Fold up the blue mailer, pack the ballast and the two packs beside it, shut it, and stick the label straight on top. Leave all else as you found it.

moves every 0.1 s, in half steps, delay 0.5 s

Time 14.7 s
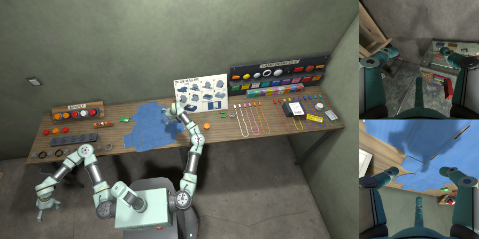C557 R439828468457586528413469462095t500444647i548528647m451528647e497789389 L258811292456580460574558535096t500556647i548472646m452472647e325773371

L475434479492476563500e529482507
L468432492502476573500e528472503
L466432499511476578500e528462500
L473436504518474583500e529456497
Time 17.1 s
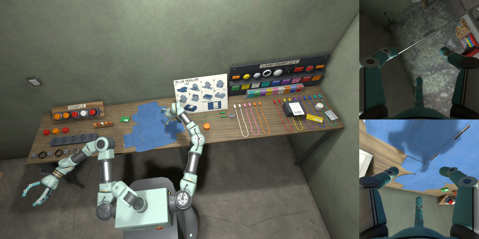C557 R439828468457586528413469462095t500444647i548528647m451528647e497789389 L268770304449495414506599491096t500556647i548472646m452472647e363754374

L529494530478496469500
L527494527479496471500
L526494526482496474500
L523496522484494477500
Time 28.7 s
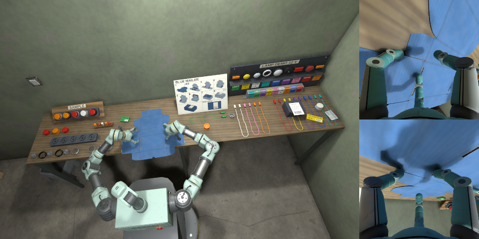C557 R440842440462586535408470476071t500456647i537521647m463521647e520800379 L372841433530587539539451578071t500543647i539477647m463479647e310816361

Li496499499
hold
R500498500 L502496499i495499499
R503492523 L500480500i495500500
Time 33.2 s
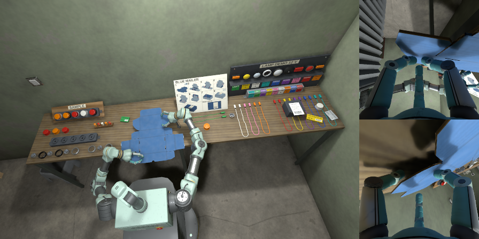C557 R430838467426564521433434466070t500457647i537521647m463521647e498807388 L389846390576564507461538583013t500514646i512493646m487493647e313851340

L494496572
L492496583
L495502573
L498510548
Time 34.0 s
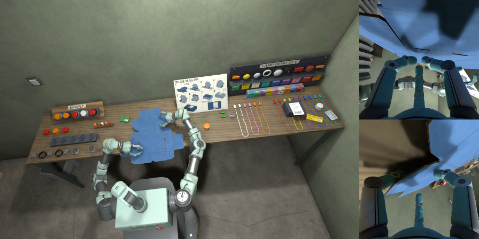C557 R428838467426564521433434466070t500457647i537521647m463521647e497807388 L387841408577564506461539583013t500515647i512493646m487493647e317842352

R492460496479514512500
R483450485495500509500 Lt500504502i501501501
R476448470517482502500
R473448460534470498500 Lt500505502i502502501
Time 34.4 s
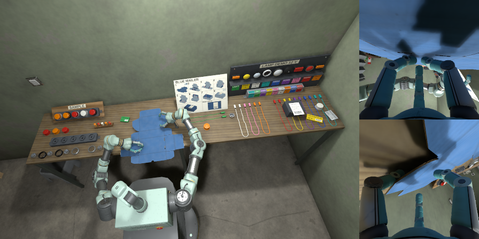C557 R428838466426564521433434466070t500457647i537521647m463521647e497807388 L387843412577564507461538584012t500513646i512493646m487493647e317842353

R475450453542464495500 Lt500506503
R479452448545462495500 Lt500507503i503502501
R486454444546462494500t500504499
R490454439547460495500 Lt500509504
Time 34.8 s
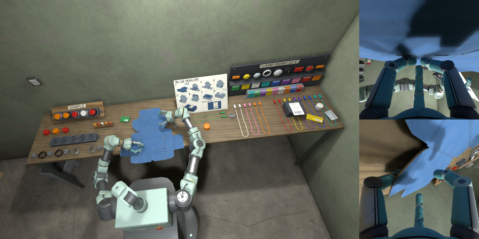C557 R426832466424561520436428475071t500456647i537521647m463521647e497805388 L387844412577564507461538584011t500511645i511492646m487493647e317842353

R496458434547462495500t500505499 Li504503501
R501460428547462495500t500506500 Lt500510504
R508466424547462495500t500506500
R513470420549462494500 Lt500511505i505503501
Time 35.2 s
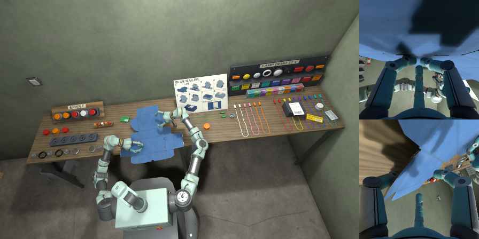C557 R423824459421559519442438447072t500454647i537521647m463521647e503804387 L387843412577564508461538584011t500511645i511492646m487493647e317842353

R515478416549462494500t500505499 Lt500511505
R516486415549462494500
R517492412547464495500 Lt500512505i505502501
R517500412547464495500t500504500 Li506502501
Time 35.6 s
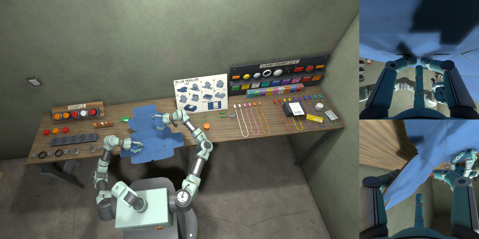C557 R423817448419556517454458422071t500455647i537521647m463521647e511804383 L387843412577564508461538584011t500512645i511492646m487493647e317842353

R518510411546464494500 Lt500512505
R520518413548462492500 Lt500513505i506501502
R519528415548464490500t500501500
R519538418548464490500 Li506500502
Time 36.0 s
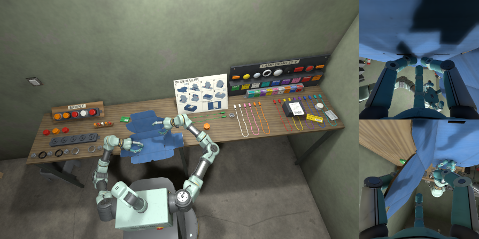C557 R425814435418554516472485405069t500458646i537521647m463521647e521806377 L387843412577564507461538584011t500512646i511493646m487493647e317842353

R516536433539470492500 Lt500513505
R510524458t500501500 Lt500514505i506499502
Rt500501500
hold
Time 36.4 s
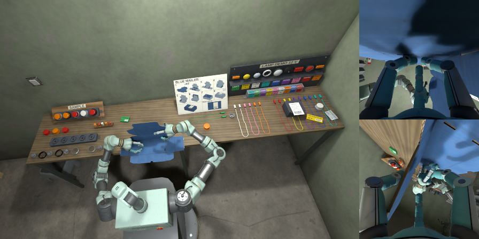C557 R429816420416553513492512401068t500459647i537521647m463521647e530809370 L387844412577564507461538584012t500513646i512494646m487493647e317842353

Li507498503
Lt500515505
Rt500503499
hold
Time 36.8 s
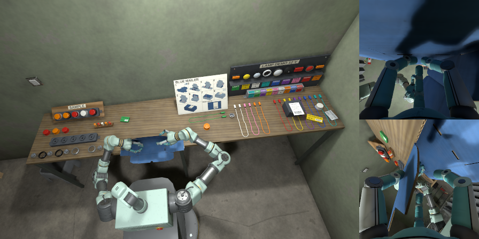C557 R431821411417554512508533406070t500457647i537521647m463521647e535811365 L387844412577564507461538584012t500513646i512494646m487493647e317842353

Li507497503
Rt500504499 Lt500515504
Li508497503
R499500498500500500500 Li508497503
R498496504497502500500t500505500
R493484521487510503500 Li508497503
R488472543473520504500 Lt500514505
R485466561464526506500 Li508497503
R487468570459530507500
R499472572459530507500t500501500
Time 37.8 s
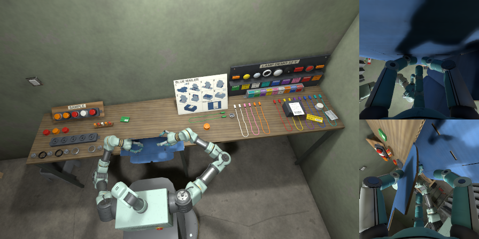C557 R431821410417554512508533406071t500456646i537521647m463521647e535811366 L387844412577563507461538584012t500514646i512493646m487493647e318842352

R514476571459530507500 Lt500514505i509497503
R539480564459532507500t500499500
R559484555459532507500 Lt500513505
R582486542461530506500
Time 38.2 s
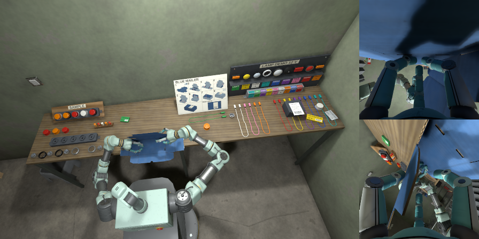C557 R430817417417554512498519402068t500460647i537521647m463521647e530809370 L387844412577564507461538584013t500514646i512493646m487493647e318842353

R592486531464526503500t500499500
R571488518476518502500
R539492507 Lt500513506
Rt500499500
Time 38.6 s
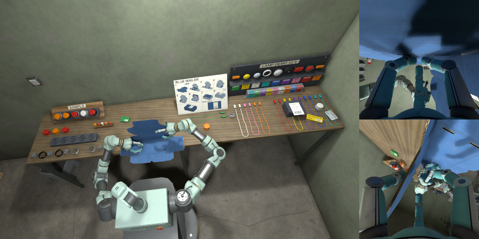C557 R433814429417554514480495402069t500459647i537521647m463521647e527806373 L387844412577564507461538584013t500514646i512492646m487493647e318842353

hold
Li508499503
hold
Li507500503
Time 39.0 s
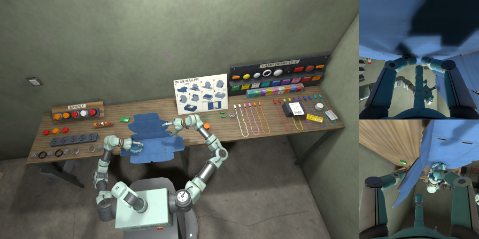C557 R446812434418555515467476409069t500458647i537521647m463521647e531804370 L387844412577564507461538584013t500514646i512492647m487493647e317842353

Lt500513504
R498500501 Li507500502
Li507501502
L500512500
R497498500 Lt500513504
hold
Li507501502
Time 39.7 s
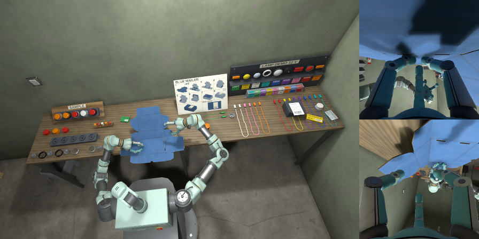C557 R447812434418555515467476409070t500457647i537521647m463521647e531804370 L387843412577564507461538584014t500514647i513491647m487493647e317842353

Lt500512504
R500514500496496498500t500496500i503502500m496502500
R503542500488490494500 Li506502502
R503570500480482491500t500493500i506504500m494504500 Lt500512503i506502501
R504586502476478489500
R505590503474476490500t500496500i504502500
R508592507474476490500i502501500m498501500 Lt500511504
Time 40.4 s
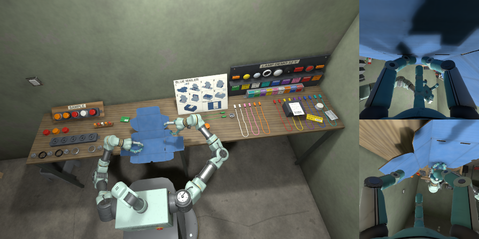C557 R447812435418555515467476409070t500457647i537521647m463521647e531804371 L387843412577564506461538584014t500514646i513492647m487493647e317842353

R492574506478480492500 Lt500507503i503502500m502501499
R467544503 Lt500499500i495504498m506503497
R442514498 Lt500495498i490507495m510506495
R429498495 Lt500494497i489508494m511506494
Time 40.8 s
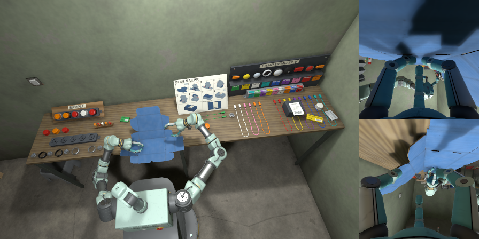C557 R447824435420560501474467409083t500450647i543525647m457525647e526806374 L387844412577564506461538584014t500515646i513492647m487493647e317842353

R424494492 Lt500496499i493505496m506504496
R423492493 Lt500500501i497502499m503501499
R433494490507500502500 Lt500501502i499500500m501500500
R451494480521496507500 Lt500502501i501499500m499499500
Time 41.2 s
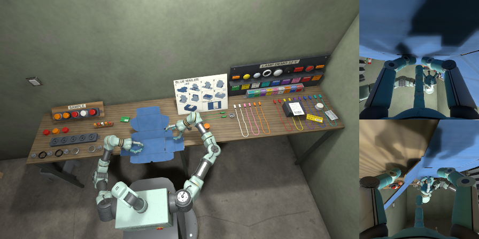C557 R445835436423562486482458411086t500449647i544525647m456526647e518807379 L387844412577564507461538584008t500512644i510493645m491495645e318842353

R472494474530494512500 Lt500503502i502499501m498499501
R486496473538490516500 Li502499501m498499501
R489496473538488518500 Lt500504502i503499501m498499501
R486498473535484521500 Lt500504502i503499501m498499501
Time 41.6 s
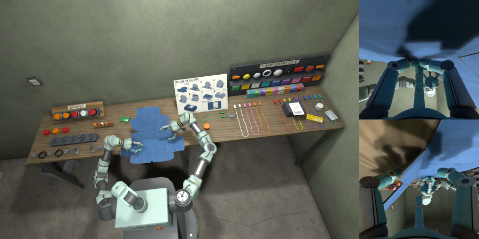C557 R433835435423562486482458411086t500449647i544525647m456526647e512808382 L387845412577564507461538584000t500509643i507496644m493497644e317842352

R483498470532484523500t500501500 Li503499502m498499501
R483498470530482525500 Lt500505503m498499501
R488500466532482523500 Li504499502
R494500464532480518500t500502500
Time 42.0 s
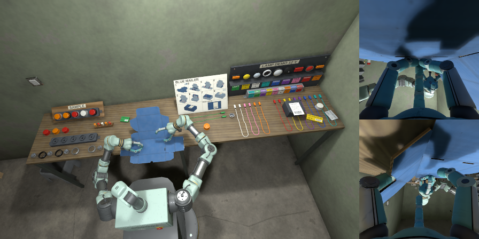C557 R428834432420559493488472405086t500448647i544525647m456526647e517813379 L387844412577564507461538584002t500509644i507495644m492495645e317842352

R499508467529484510500 Lm499499500
R500514477519490505500
R498522488
R498528494i502501500
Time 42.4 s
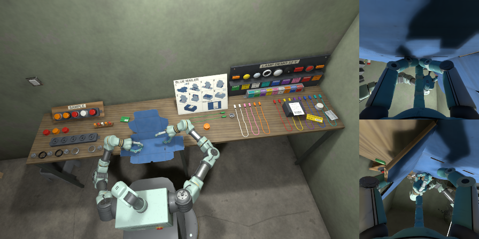C557 R426834427413549496499490401087t500448647i544525647m456526647e520820375 L387844412577564507461538584004t500509644i508495645m490494646e317842352

R496530495t500503500i505501500
Ri508501500
Ri513502500
Ri517504500
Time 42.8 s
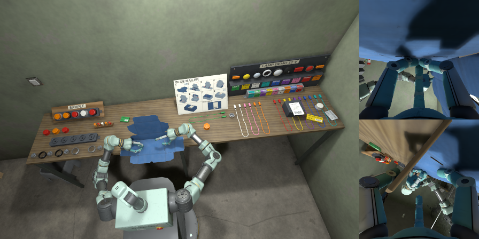C557 R426835423410544496507505400085t500448647i541525647m456526647e522824372 L387844412577564507461538584005t500509644i508495645m489493646e317842352

R493518498i520505500
R493518498500500503500i522505500
Rt500503500i524506500
Ri526506499
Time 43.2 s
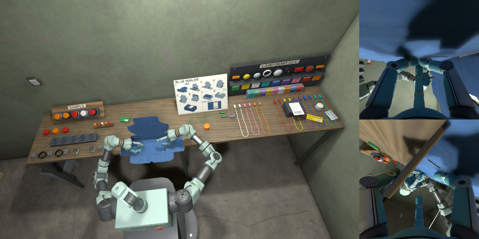C557 R426837423411545495508505400079t500448647i532524646m456526647e522824372 L387844412577564507461538584005t500509644i508495645m488493646e317842352

Rt500503500i528506499 L499500498
R495518494505500503500t500503500i529506498 L488474494t500506503i505498502m499499501
R495518494508500504500i530506498 L469446494t500508503i506497502m497498501e485470510
R495518491512500503500t500503500i532506497 L436438500500502503500t500511501i509495501m493496500e467454506
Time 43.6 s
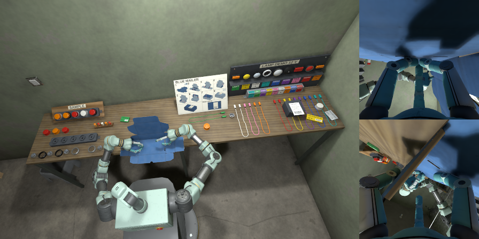C557 R426837423411545495508505400080t500448647i533525646m456526647e522823372 L387844412577564507461538584005t500509644i508495645m488493646e317842353

R495518491512500503500t500503500i533506497 L408452510501504504500t500504500i504498500m497498500
R497518490514500504500i534506496 L391472524499506506500t500509500i509495500m492495500
R498520491514500504500i535506495 L389484540499506506500t500504500i504498500m496498500
Ri536506494 L412492563t500509500i508495500m491495500
Ri537506494 L440496579t500503500i503498500m496498500
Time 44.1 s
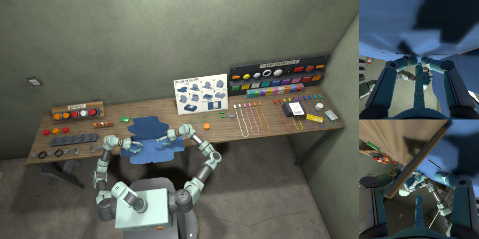C557 R426837423411545495509507401081t500449647i535526647m456526647e522823372 L384840411576564507460538583015t500515647i513492646m487492647e315839353

R497524497i537506493 L490498567t500509500i508495500m492495500
Rt500502500i538507493 L529500543t500504500i504498500m497498500
Ri539507493 L555500507t500509500i508495500m492496500
Ri539507492 L556498481503500500500t500503500i504498500m496498500
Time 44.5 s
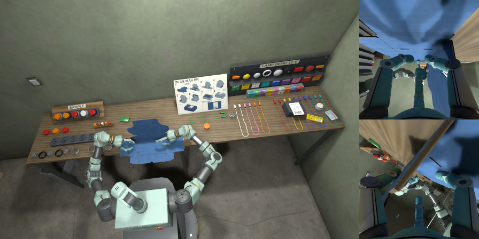C557 R425836422411545498509513401082t500450647i538525647m456526647e523824371 L367835416575566504462537585031t500524647i520488646m480488646e308828354

Rt500501500i540507492 L542496456506500501500t500506500i506497500m494497500e502540483
R499526498504500502500i540507491 L526498443508500501500t500504500i504498500e491546469
Ri541507491 L521500437510500500500
L526502440510500500500
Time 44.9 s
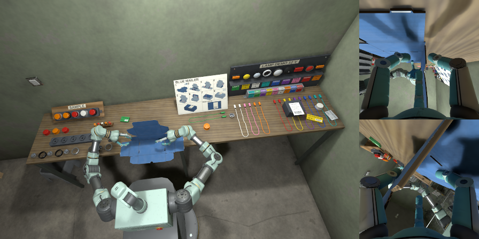C557 R425836421410544499508514401083t500450647i539525647m456526647e524824371 L365835426574567504462537585047t500532647i527484646m473484646e312823360

Ri541508490 L538502449510500500500
Ri541508490 L547502460510500500500
Rt500500499i542509490 L554502472510502500500
L559502484510502500500
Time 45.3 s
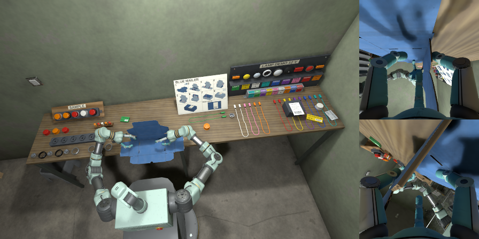C557 R425835421410544499508514401083t500450647i540525647m456526647e523824371 L371835419574567506462534586061t500539647i533481646m467481647e311830356

L562502497510502500500
Ri543509489 L560502511510500500500t500498499
L557504523510500500500
Rt500500501 L549502532511500501500t500498500
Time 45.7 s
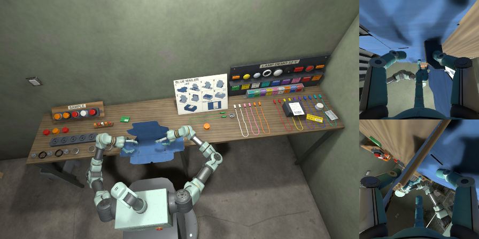C557 R425835421410544499508514401084t500450647i541525647m456526647e523824371 L377835411574567511462529588062t500540647i534481646m467481647e311836352

Ri544509489 L531502526
L517500517
Ri544509488 L505500506t500501500
hold
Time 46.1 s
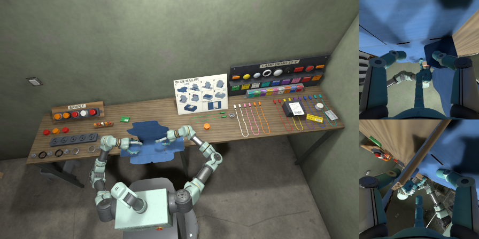C557 R425835421410544499508514401084t500449646i542525647m456526647e523824371 L387836411574566514462523590062t500539646i534481646m467481647e317839354

Rt500501500 Lt500502500
hold
Lt500502501
Ri544509488 Lt500502501
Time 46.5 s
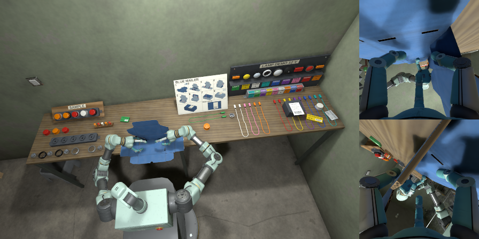C557 R425835421410544499508514401085t500448647i542525647m456526647e523824371 L392836415574566517462519591060t500537646i534481646m467481647e320839357

Rt500502500i545509488 Lt500502501
Lt500502500
Ri545510488 L501498504t500502500
hold
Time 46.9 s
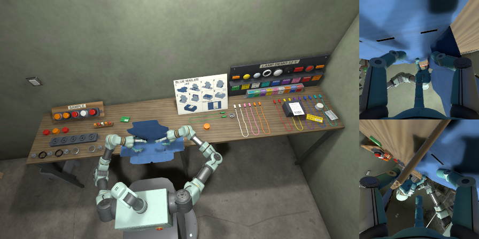C557 R425835421410544499508514401085t500448647i542525647m456526647e523824371 L392836415574566517462519591061t500538646i534481646m467481647e320839357

Rt500502499
Ri546510488
Lt500502500
Rt500502500
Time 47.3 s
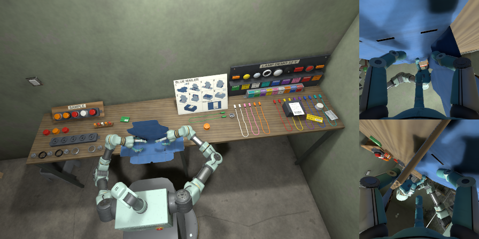C557 R425835421410544499508514401085t500449647i542525647m456526647e523824371 L392836415574566517462519591062t500539647i534481646m467481647e320839357

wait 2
Le480484498
Le463466496
Lt500501500e451450496
Le451446496
Le453442496
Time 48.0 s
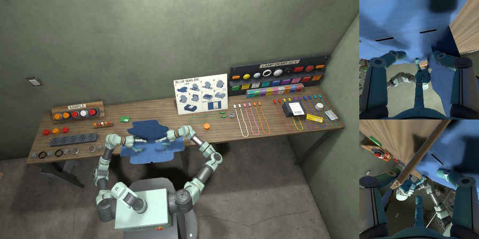C557 R425835421410544499508514401085t500449646i542525647m456526647e523824371 L392836416574566517462519591062t500540647i534481646m467481647e320839357

Lt500500501e456440497
Le465444498
hold
Rt500503501
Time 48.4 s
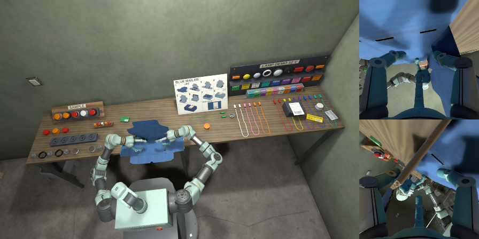C557 R425835421410544499508514401085t500449646i542525647m456526647e523824371 L392836416574566517462519591062t500540647i534481646m467481647e313832356

Ri546509488
Lt500500499
hold
hold
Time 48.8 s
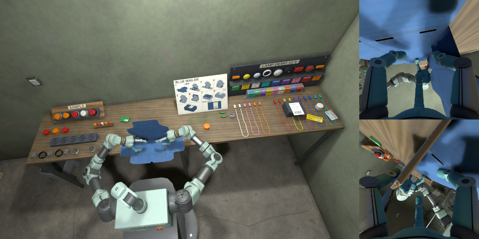C557 R425835421410544499508514401085t500449646i542525647m456526647e523824371 L392836416574566517462519591062t500539647i534481646m467481647e307823356

Rt500502499 Lt500501500
L500500500
R502532499 L472498487
L429498469t500502500
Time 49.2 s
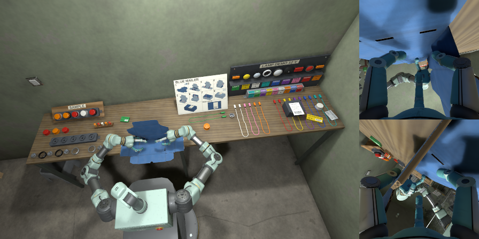C557 R425835421410544499508514401085t500449647i543525647m456526647e523824371 L392836416574566517462519591061t500539647i534481646m467481647e307823356

R502534499 L392492448492500496500
R502536499 L378488434480500491500
R502538499i547509487 L388486418471498483500t500499500
L406490406470496478500
R502540499 L433502387477490472500
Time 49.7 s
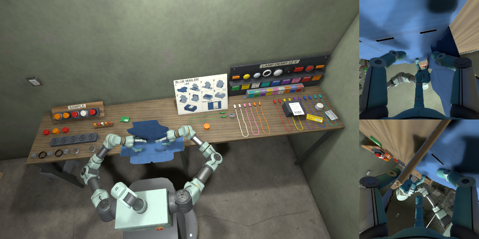C557 R425835421410544499508514401085t500449647i542525647m456526647e523824371 L390836415574566517462519591061t500538646i534481646m467481647e304822353

R502542499 L454516373491484466500e424500335
L475530389497482467500
L488540425500484474500
L501558466500490484500
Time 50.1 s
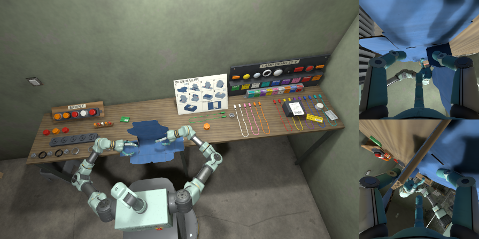C557 R425835421410544499508514401085t500449646i542525647m456526647e523824371 L371835403577562511463531588062t500540646i534481646m467481647e291821338

Rt500502500 L510574490
L523568500500498497500
L535542502
L544518503
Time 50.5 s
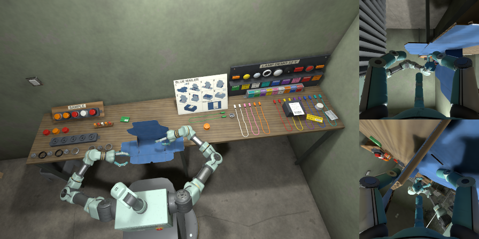C557 R425835421410544499508515401084t500449646i542524647m456526647e523824371 L363837384586548514462543582062t500539646i534481646m467481647e280821313

L547502504
L538486503
L527468502500500503500
Rt500501500 L515452503499500506500
